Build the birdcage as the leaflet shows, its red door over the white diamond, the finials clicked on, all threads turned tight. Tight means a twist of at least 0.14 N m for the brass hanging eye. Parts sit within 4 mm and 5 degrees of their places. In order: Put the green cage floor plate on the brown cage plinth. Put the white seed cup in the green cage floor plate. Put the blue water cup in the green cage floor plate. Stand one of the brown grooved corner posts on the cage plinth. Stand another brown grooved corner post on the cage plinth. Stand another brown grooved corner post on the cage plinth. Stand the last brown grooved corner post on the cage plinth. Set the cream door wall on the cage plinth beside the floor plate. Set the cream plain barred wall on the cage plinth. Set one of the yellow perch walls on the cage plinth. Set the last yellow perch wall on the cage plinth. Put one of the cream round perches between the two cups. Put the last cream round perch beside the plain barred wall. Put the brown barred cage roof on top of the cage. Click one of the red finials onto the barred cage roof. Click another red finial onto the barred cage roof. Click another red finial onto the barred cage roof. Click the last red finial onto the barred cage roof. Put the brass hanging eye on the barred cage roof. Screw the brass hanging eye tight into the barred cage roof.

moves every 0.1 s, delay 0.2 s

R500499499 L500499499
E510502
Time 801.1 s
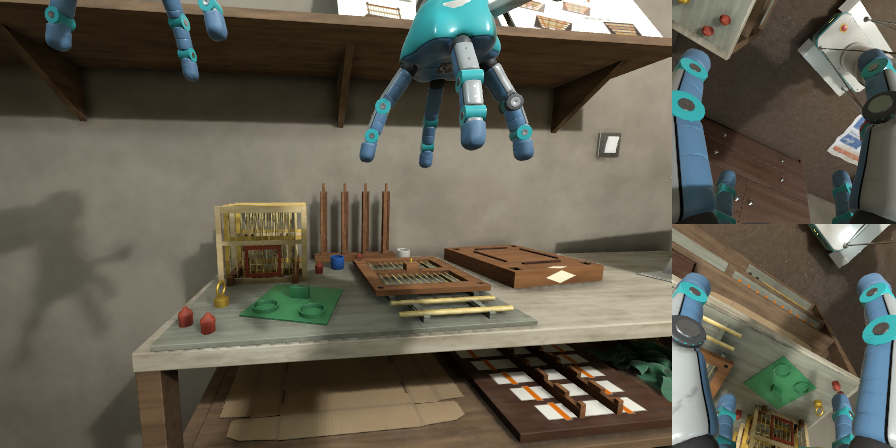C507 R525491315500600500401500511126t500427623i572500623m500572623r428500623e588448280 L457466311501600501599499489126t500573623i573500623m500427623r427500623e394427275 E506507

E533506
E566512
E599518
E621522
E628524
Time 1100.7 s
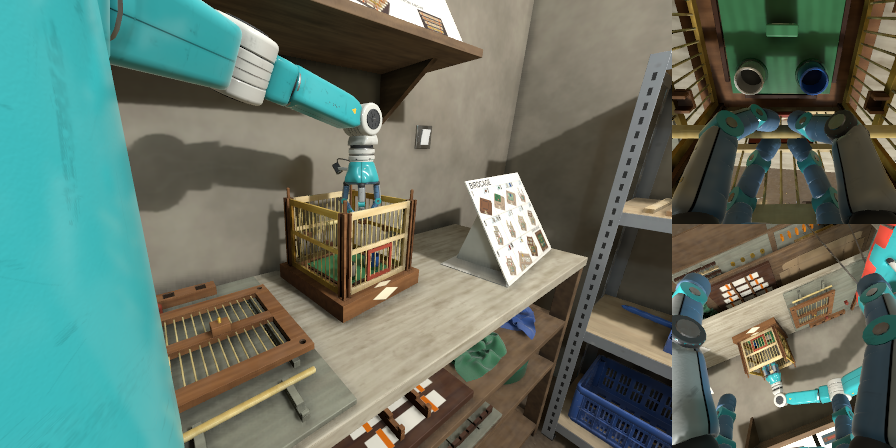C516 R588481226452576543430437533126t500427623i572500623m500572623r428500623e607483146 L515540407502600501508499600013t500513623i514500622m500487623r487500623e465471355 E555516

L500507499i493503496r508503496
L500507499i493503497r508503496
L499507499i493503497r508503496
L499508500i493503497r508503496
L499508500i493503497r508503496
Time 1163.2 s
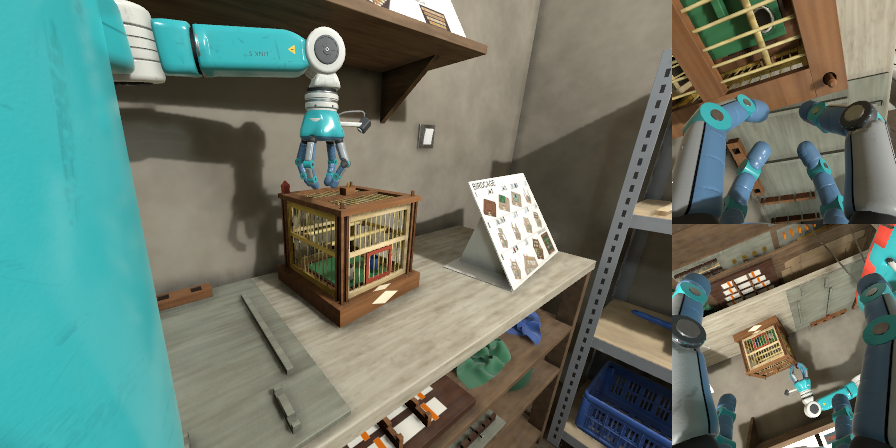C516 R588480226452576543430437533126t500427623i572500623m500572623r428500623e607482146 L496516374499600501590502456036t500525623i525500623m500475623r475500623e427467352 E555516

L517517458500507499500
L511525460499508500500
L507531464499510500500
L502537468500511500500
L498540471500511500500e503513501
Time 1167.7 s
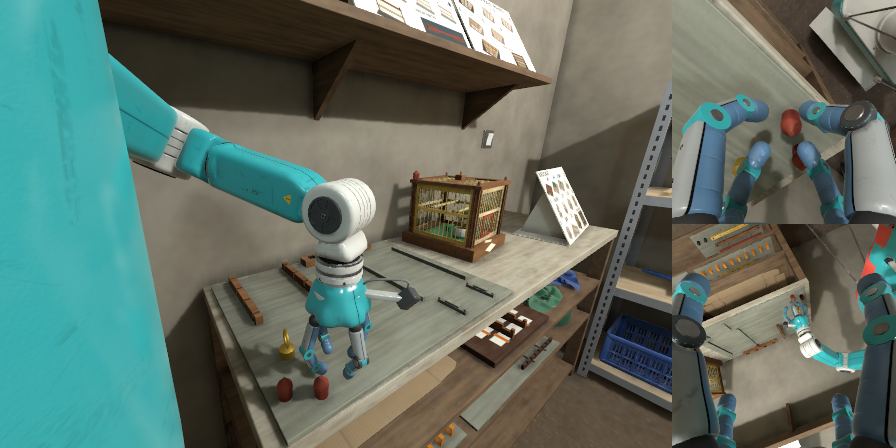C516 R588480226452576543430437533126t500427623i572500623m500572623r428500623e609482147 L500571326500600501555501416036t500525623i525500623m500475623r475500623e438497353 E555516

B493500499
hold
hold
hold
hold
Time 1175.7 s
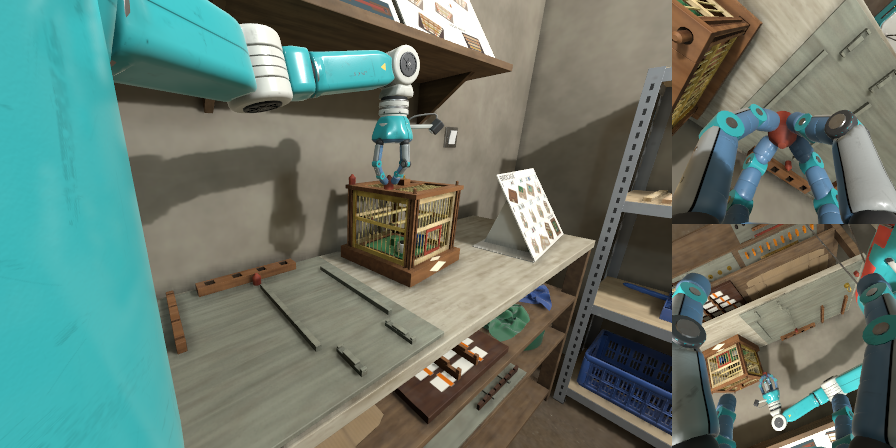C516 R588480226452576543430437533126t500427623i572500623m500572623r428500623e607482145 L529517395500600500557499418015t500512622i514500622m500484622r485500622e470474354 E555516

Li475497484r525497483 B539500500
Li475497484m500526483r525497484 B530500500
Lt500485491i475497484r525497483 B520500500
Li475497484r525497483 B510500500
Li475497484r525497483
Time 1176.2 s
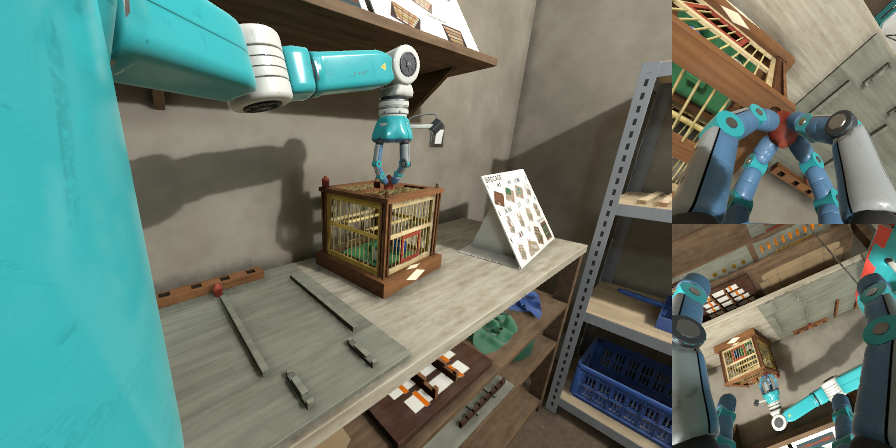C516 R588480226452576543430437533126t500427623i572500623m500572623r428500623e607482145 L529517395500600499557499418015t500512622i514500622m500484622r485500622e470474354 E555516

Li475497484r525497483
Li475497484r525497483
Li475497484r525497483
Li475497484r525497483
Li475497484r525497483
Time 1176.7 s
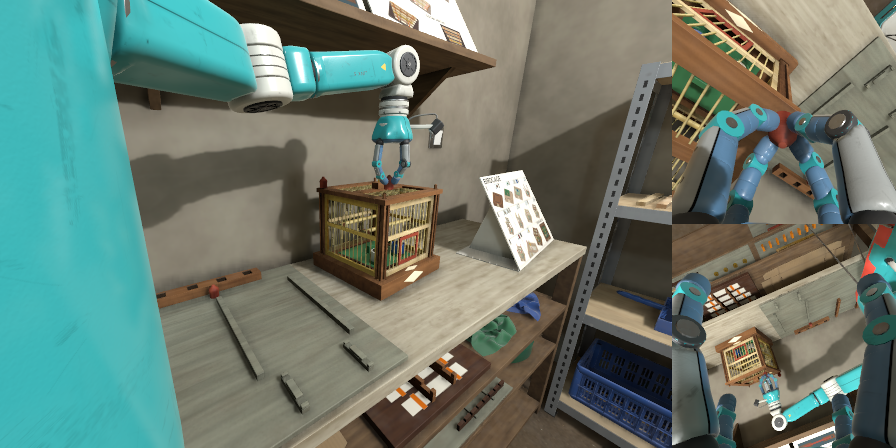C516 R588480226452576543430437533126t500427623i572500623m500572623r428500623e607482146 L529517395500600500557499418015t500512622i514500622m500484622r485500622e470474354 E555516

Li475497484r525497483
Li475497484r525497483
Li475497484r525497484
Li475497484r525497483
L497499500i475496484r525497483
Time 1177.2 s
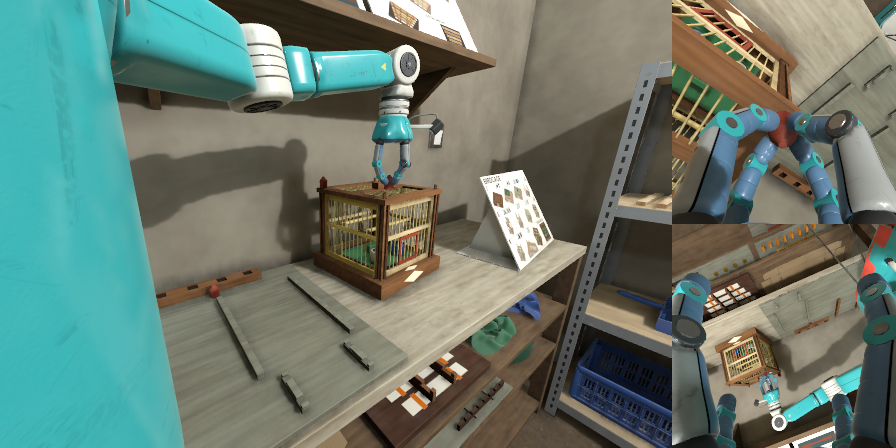C516 R588480226452576543430437533126t500427623i572500623m500572623r428500623e607482146 L529517395500600500557499418015t500512622i514500622m500484622r485500622e470474354 E555516

L494500502499500500500i475496484r525497483
L494501503i475496484r525496483
L496502502i475496484r525496483
L498502500i475496484r525496483
L498503499i475496484m500526482r525496483
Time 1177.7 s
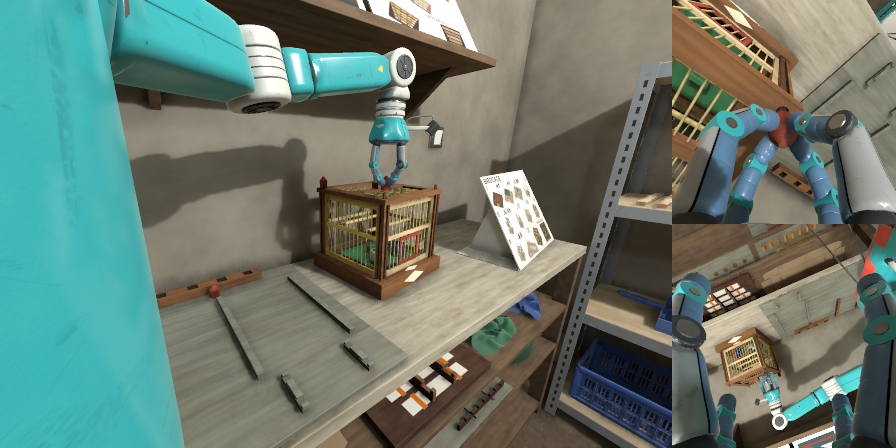C516 R588480226452576543430437533126t500427623i572500623m500572623r428500623e607482146 L528517396500600499557499418015t500512622i514500622m500484622r485500622e470474354 E555516

L499504499i475496484r525496483
L499505500i475496484r525496483
L499504499i475496484r525496483
L499501499i475496484r525496483
Li475496484r525496483
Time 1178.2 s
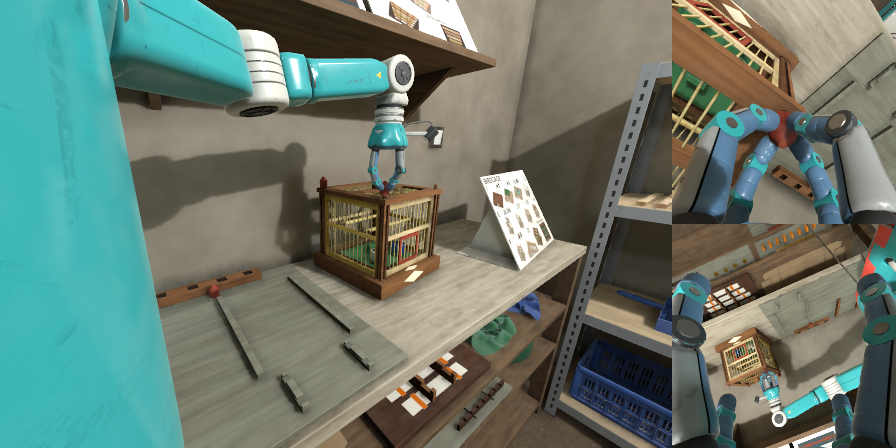C516 R588480226452576543430437533126t500427623i572500623m500572623r428500623e607482146 L527520396500600499557499418015t500512622i514500622m500484622r485500622e469476354 E555516

Li475496484r525496483
Li475496484r525496483
L500501499t500478485i466497473m500535471r535497472
L500506499t500476483i464497470m500537468r536497469
L499509500t500476482i464497469m500537467r537497468
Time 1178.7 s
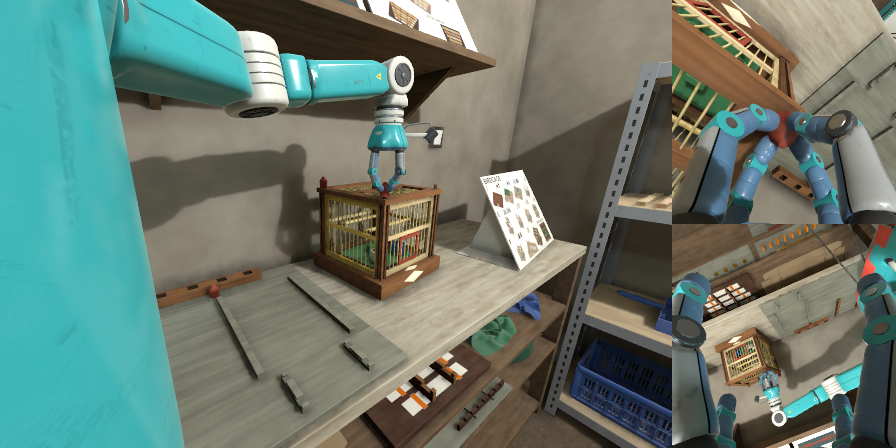C516 R588480226452576543430437533126t500427623i572500623m500572623r428500623e607482146 L527521396500600499557499418015t500512622i514500622m500484622r485500622e469476354 E555516

L499510500i464497469r537497468
L499512500499500501500t500477483i464497469m500537468r536497468
Li464497469r536497468
Lt500475481i464500468m500536471r536500469
hold
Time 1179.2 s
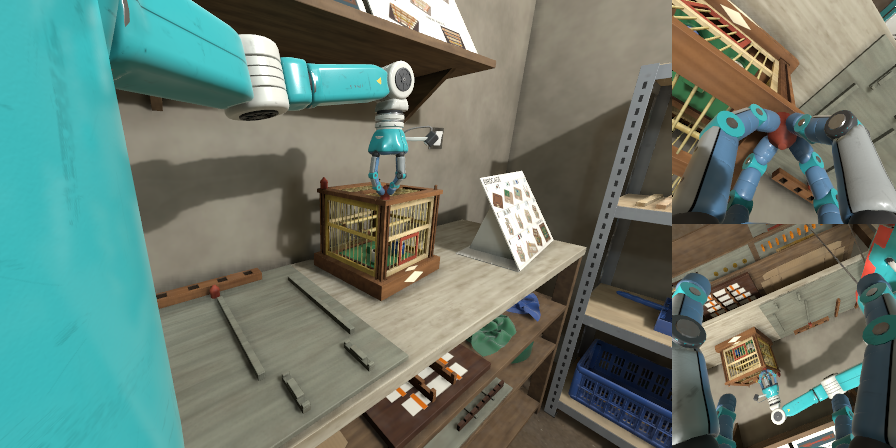C515 R588480226452576543430437533126t500427623i572500623m500572623r428500623e608482146 L528522396501600499557499418014t500511621i513500622m500484621r486500622e469477355 E555516

L498509501
L498505501
L499501500
L499497500
L499496500
hold
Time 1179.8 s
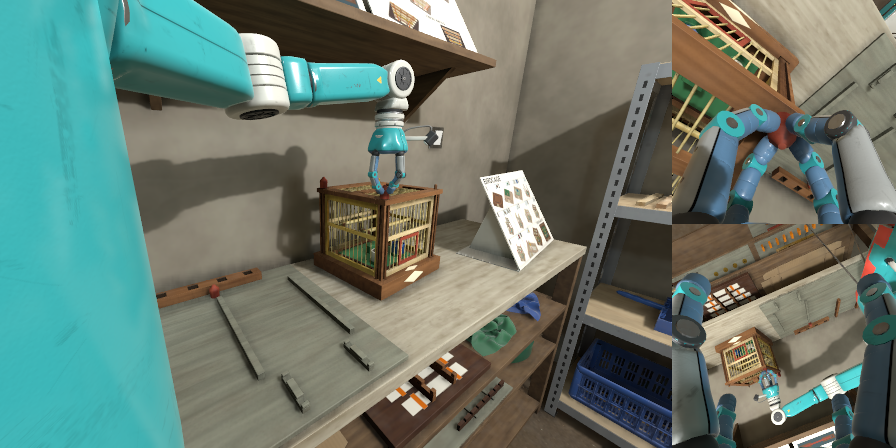C516 R588480226452576543430437533126t500427623i572500623m500572623r428500623e607482146 L527522396500600498557499418014t500511621i513500622m500484621r486500622e469477354 E555516

L499496499
hold
hold
hold
Lt500476482i465500470m500535472r535500471
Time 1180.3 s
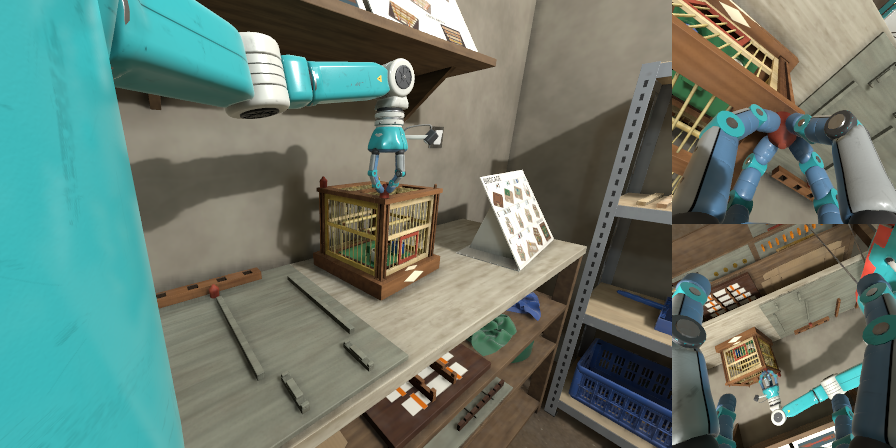C516 R588480226452576543430437533126t500427623i572500623m500572623r428500623e607482146 L527521396500600498557499418014t500511621i513500622m500484622r486500622e469476354 E555516

L499498499t500488493i481500489m500519490r519500489
L499499499t500501500i499500500m500501500r501500500
L499500499t500502500i501500500m500499500r499500500
L499498499t500502500i502500500m500498500r498500500
L499488498t500503499i503500499m500497499r497500499
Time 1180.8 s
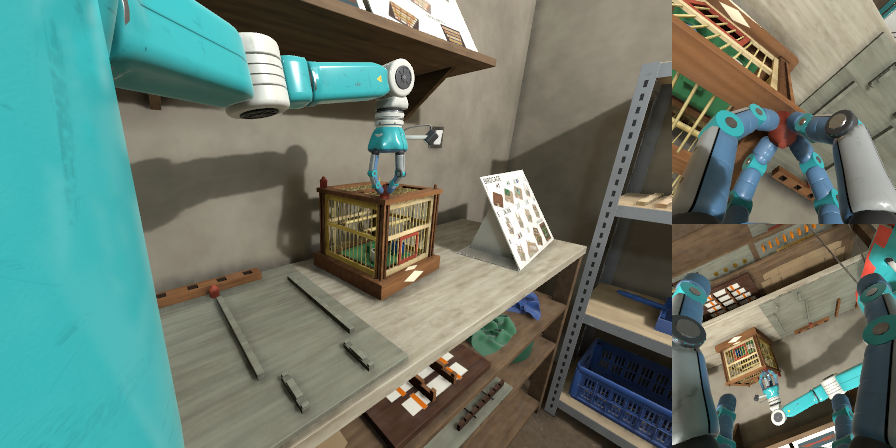C516 R588480226452576543430437533126t500427623i572500623m500572623r428500623e607482146 L527522396500600498557499418018t500514622i515500623m500482622r484500623e469476354 E555516

L497478495t500509500i508500499m500493500r493500499
L491485481500502500500t500509501i508500500r493500500
L484500466500505500500m500496501
L479516463500509500500t500503501r497500501
L480526465500512500500t500502501i502500501
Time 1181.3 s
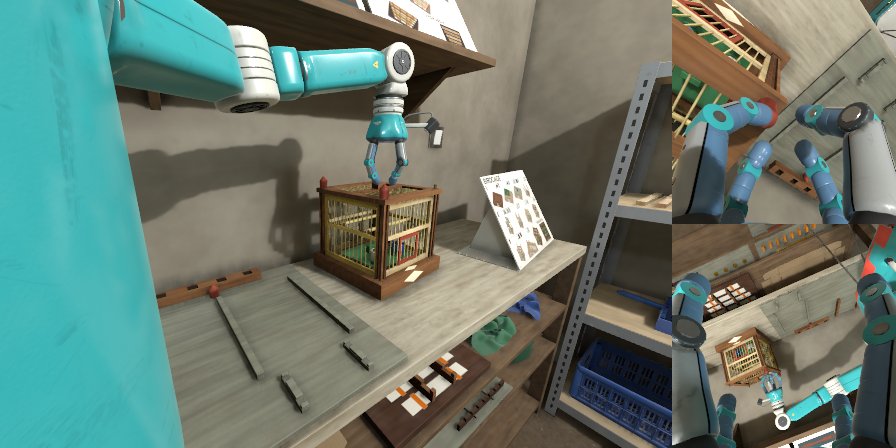C516 R588480226452576543430437533126t500427623i572500623m500572623r428500623e607482146 L525516391500600499555499417033t500522622i522500622m500476622r478500622e465474355 E555516

L481530465500513500500
L481530466500513500500
L480531467499512500500
L480532467499512500500
L481532467500513499500
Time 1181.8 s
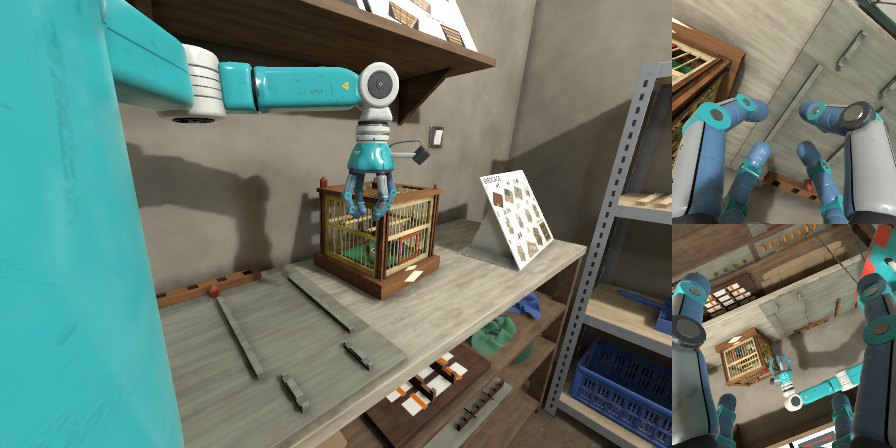C516 R588480226452576543430437533126t500427623i572500623m500572623r428500623e607482146 L514531372500600500535500406036t500525623i525500623m500475623r476500623e445478356 E555516

L481531468500513499500
L481531468500513500500
L481532468500513500500
L481532468500513500500
L481532468500512500500
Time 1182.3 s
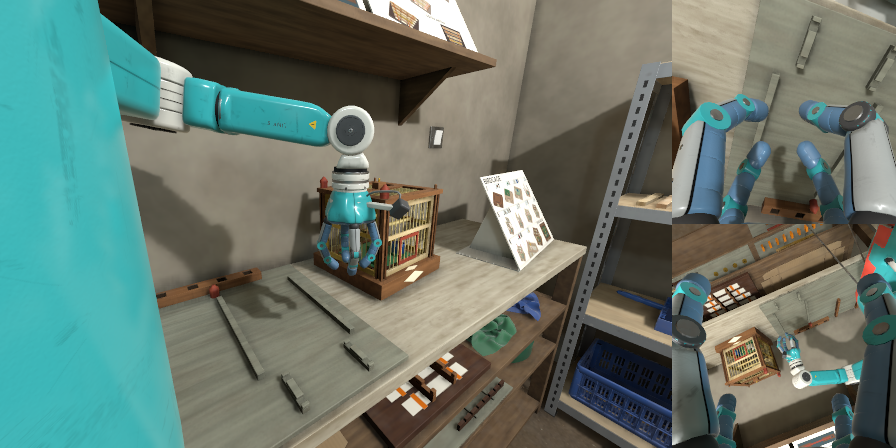C516 R588480226452576543430437533126t500427623i572500623m500572623r428500623e607482146 L504550354500600500511500401036t500525623i525500623m500475623r476500623e434482354 E555516

L482531469500512500500
L484529471500512500500
L486523476500510500500
L489517482500507500500
L494509490
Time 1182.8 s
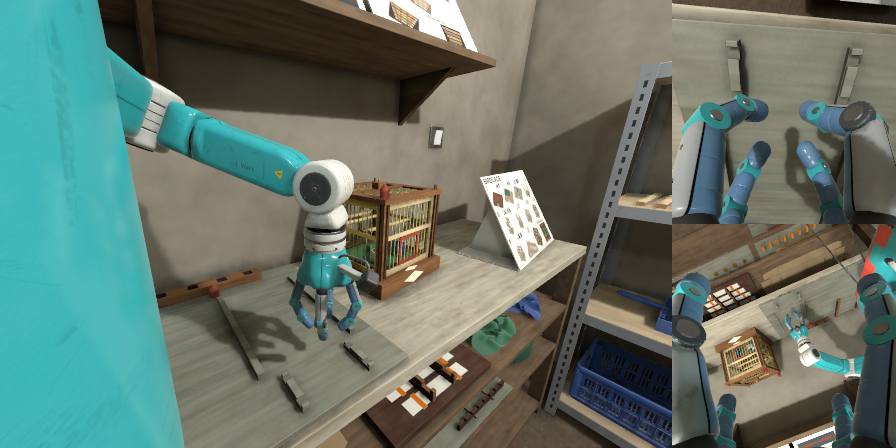C516 R588480226452576543430437533126t500427623i572500623m500572623r428500623e607482146 L494568336500600500486500401036t500525623i525500623m500475623r476500623e428489352 E555516

hold
hold
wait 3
L500499501
hold
hold
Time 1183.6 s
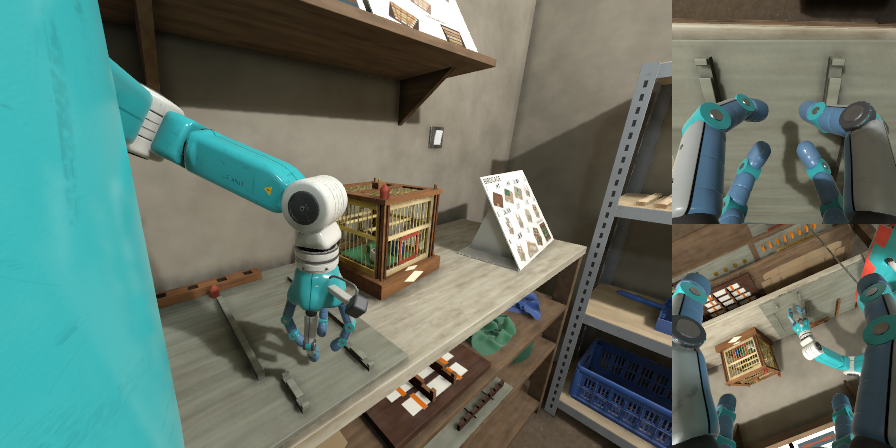C516 R588480226452576543430437533126t500427623i572500623m500572623r428500623e607482146 L493571334500600500484500401036t500525623i525500623m500475623r476500623e428490352 E555516

hold
B498500500
B492500500
B483500500
B474500500
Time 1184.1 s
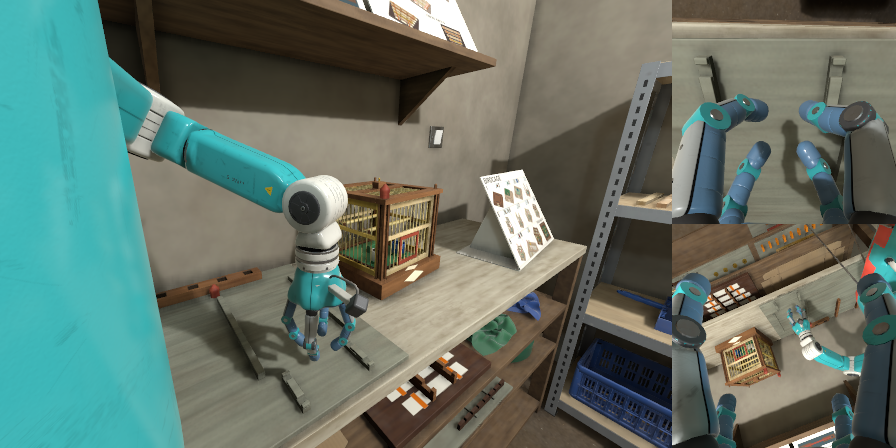C516 R588480226452576543430437533126t500427623i572500623m500572623r428500623e607482145 L493571334500600500484500401036t500525623i525500623m500475623r476500623e427490351 E555516

B467500499
B459500499
B451500499
B444500499
L498498498 B439500499
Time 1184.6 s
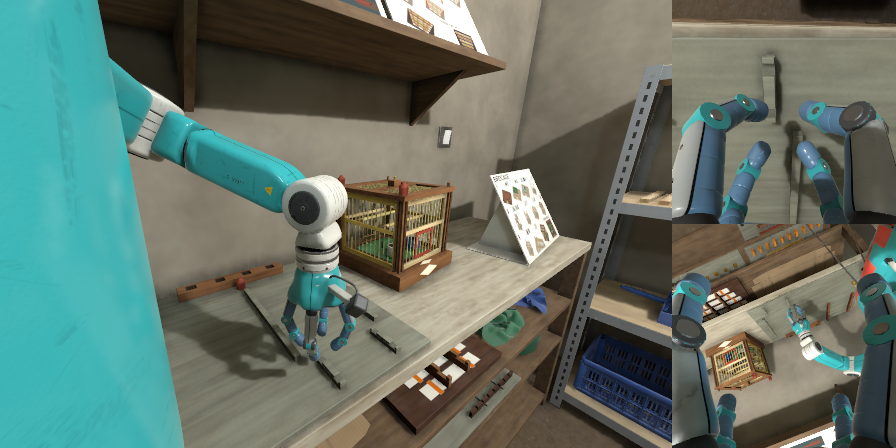C516 R588480226452576543430437533126t500427623i572500623m500572623r428500623e609482147 L493571334500600500484500401036t500525623i525500623m500475623r476500623e430490353 E555516

B436500498
B433500498
B431500498
B431500498
B431500498
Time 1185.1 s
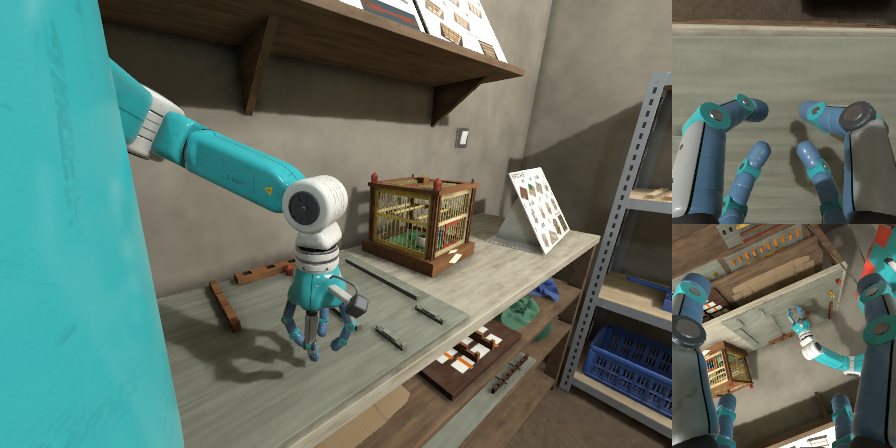C516 R588480226452576543430437533126t500427623i572500623m500572623r428500623e607482146 L493571334500600500484500401036t500525623i525500623m500475623r476500623e428490352 E555516

B434501498
B438501498
B442500500
B447500501
B454500501
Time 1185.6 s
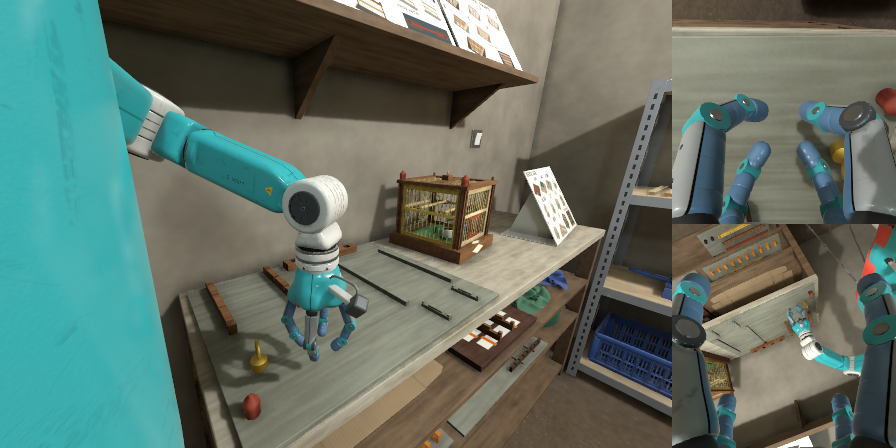C516 R588480226452576543430437533126t500427623i572500623m500572623r428500623e608482146 L493571334500600500484500401036t500525623i525500623m500475623r476500623e428490352 E555516

B462500500
B470500500
B478500500
B487500500
hold
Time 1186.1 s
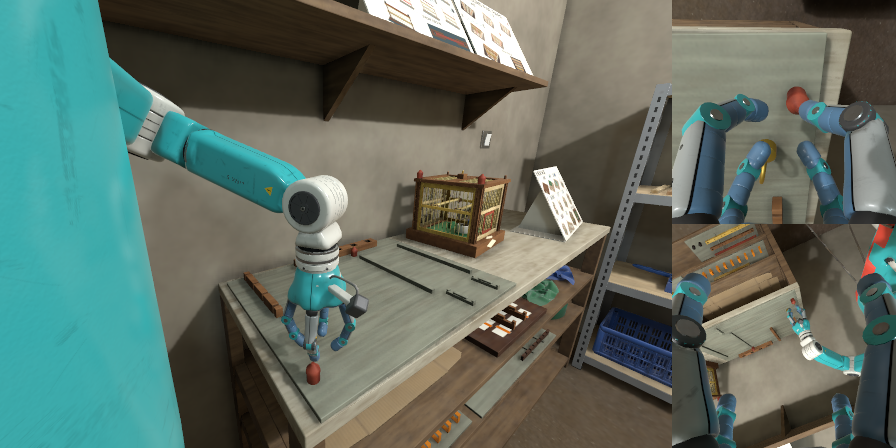C515 R588480226452577543430437533126t500427623i572500623m500572623r428500623e608482146 L493571334500600501484501401036t500525623i525500623m500475623r476500623e428490352 E555516

hold
hold
hold
hold
hold
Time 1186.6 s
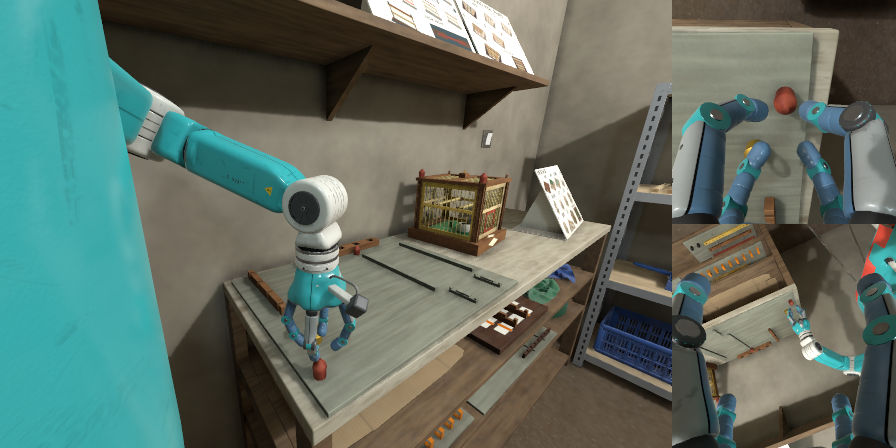C516 R588480226452576543430437533126t500427623i572500623m500572623r428500623e607482146 L493571334500600500484500401036t500525623i525500623m500475623r476500623e428490352 E555516

hold
L501505498
L501511496499500500500
L500514497
L500514499
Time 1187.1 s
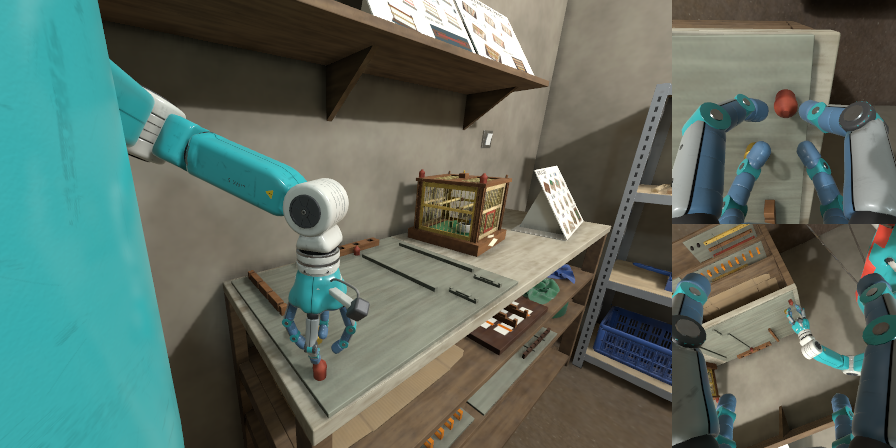C516 R588480226452576543430437533126t500427623i572500623m500572623r428500623e607482146 L493573333500600500484500401036t500525623i525500623m500475623r476500623e429493352 E555516

L500513500
L499512499
L499507499
hold
L500499500
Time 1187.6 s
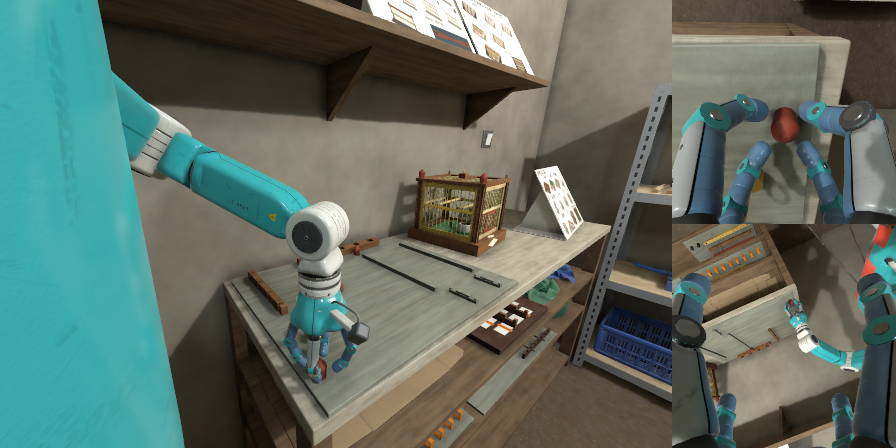C516 R588480226452576543430437533126t500427623i572500623m500572623r428500623e607482146 L493580333500600499484499401036t500525623i525500623m500475623r476500623e430497351 E555516

hold
Lt500495500i496500500m500503500r504500500
Li495500500m500504500
Lt500494500i495500500m500504500r505500500
Lt500494500i495500500m500504500r505500500
Lt500494500i495500500m500504500r505500500
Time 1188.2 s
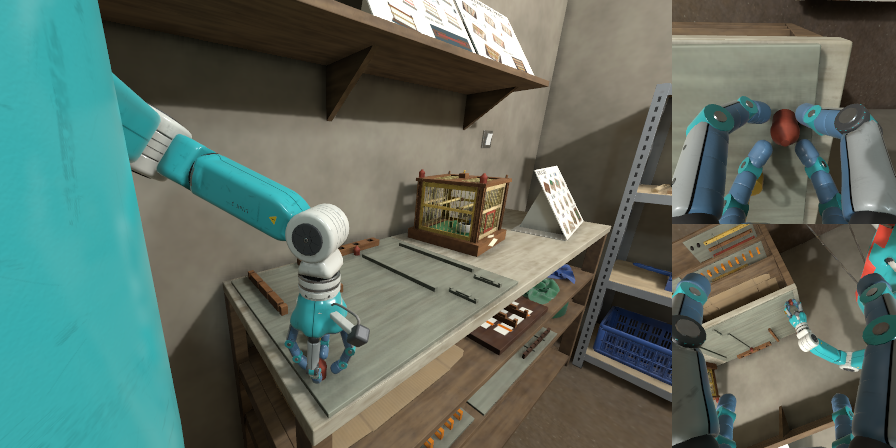C516 R588480226452576543430437533126t500427623i572500623m500572623r428500623e607482146 L493580333500600499484499401028t500520623i521500623m500478623r479500623e430497351 E555516

Lt500494500i495500500m500504500r505500500
Lt500494500i494500500m500504500r505500500
Lt500499500i494500500m500500501r505500500
Lt500495497i493500497m500506497r506500497
Lt500488493i484500490m500517491r516500491
Lt500482489i475500483m500526484r525500484
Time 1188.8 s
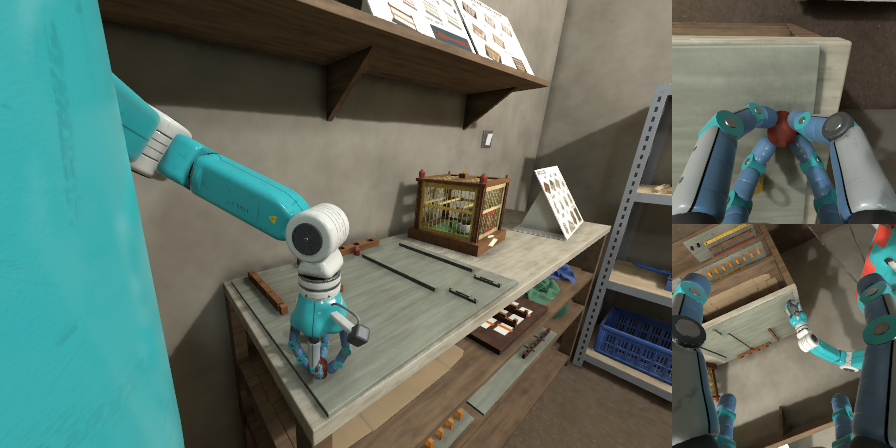C516 R588480226452576543430437533126t500427623i572500623m500572623r428500623e607482146 L494580333500600499484499401019t500514624i516500625m500481624r484500624e430497351 E555516

Lt500482488i474500482m500527483r526500482
L499497500i475500483
L499490500t500483489r525500483
L500482500t500484490
L500479499
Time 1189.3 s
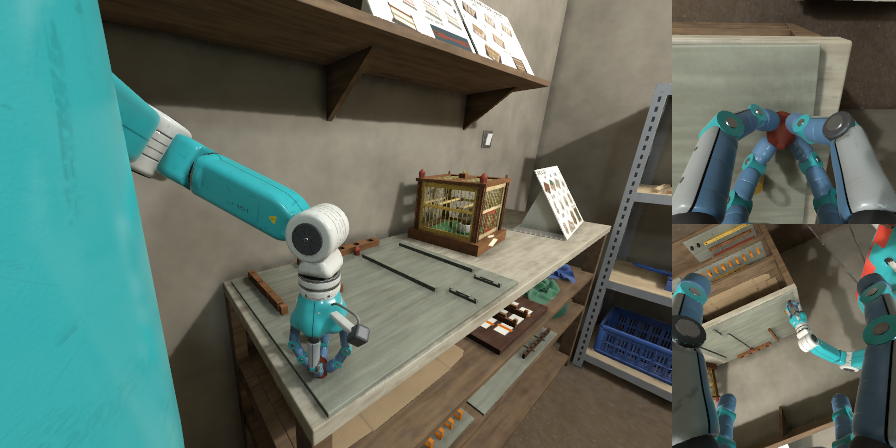C516 R588480226452576543430437533126t500427623i572500623m500572623r428500623e607482146 L493580333500600499484499401015t500511622i514500623m500482623r486500622e429496351 E555516

L500479500
L503477507
L507474514
L510467521
L512461525
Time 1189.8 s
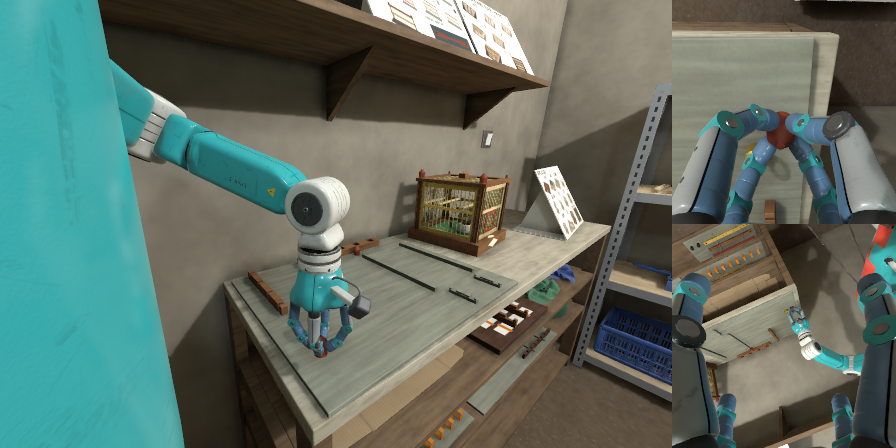C516 R588480226452576543430437533126t500427623i572500623m500572623r428500623e607482146 L495568335500600500484500401015t500511622i514500623m500483623r486500622e429489352 E555516

L513459527
L514458527
L516458527
L517459528i475499484m500527483r525499484
L518460527i475499484r525499484
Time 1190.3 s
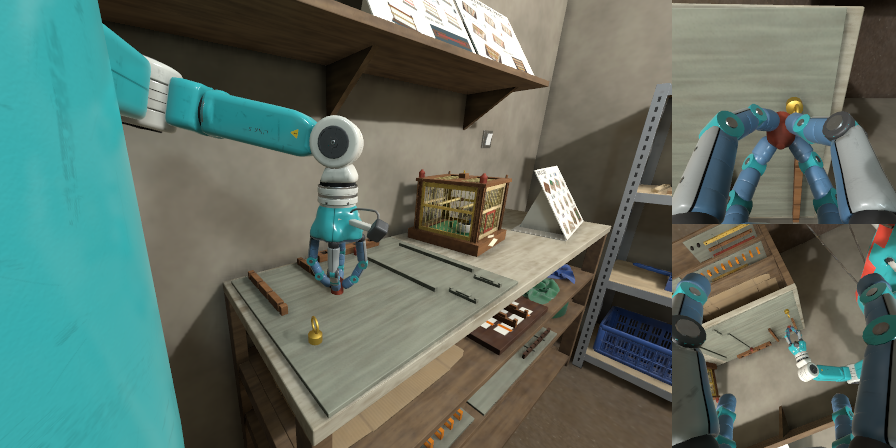C516 R588480226452576543430437533126t500427623i572500623m500572623r428500623e607482146 L502547349500600499484499401015t500511622i514500623m500483623r486500622e432479354 E555516

L519461527i475499484r525499484
L519461526i475499484r525499484
L518463525i475498484r525498484
L514470520i475498484r525498484
L510477515t500484491i475498484r525498484
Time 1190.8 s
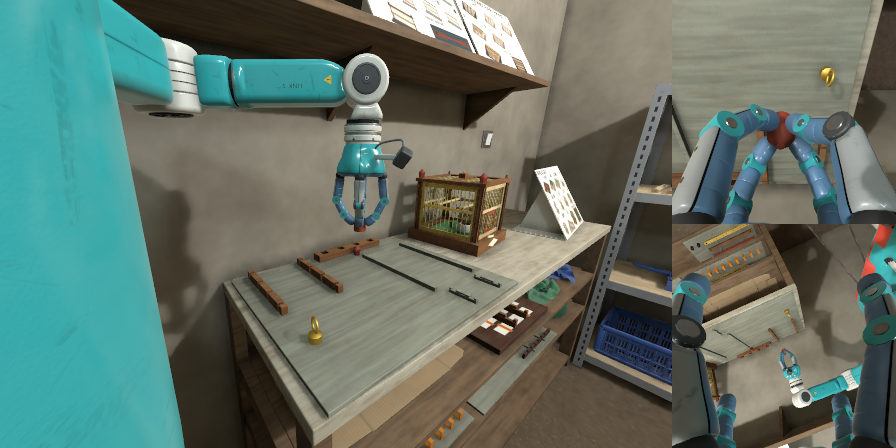C516 R588480226452576543430437533126t500427623i572500623m500572623r428500623e607482146 L511528363500600499484499401015t500511622i514500623m500483623r486500622e439476355 E555516

L505487508i475498484r525498484
L501495502i475498484r525498484
Li475498483r525498483
Lt500484490i475498483r525498483
Li475498483r525498483
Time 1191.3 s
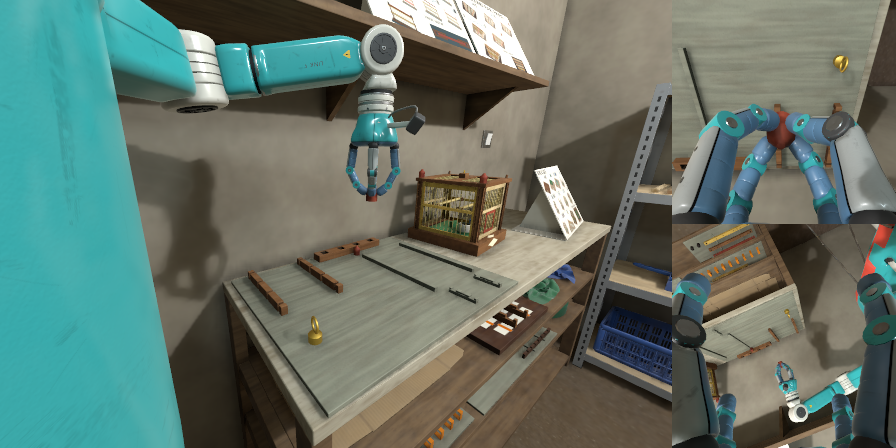C516 R588480226452576543430437533126t500427623i572500623m500572623r428500623e607482146 L516518370500600499484499401015t500511622i514500623m500483623r486500622e446475356 E555516

Li475498483r525498483
Li475498483r525498483
Li475498483m500527482r525498483
L499499499i475497483r525497483
Li475497484r525497484
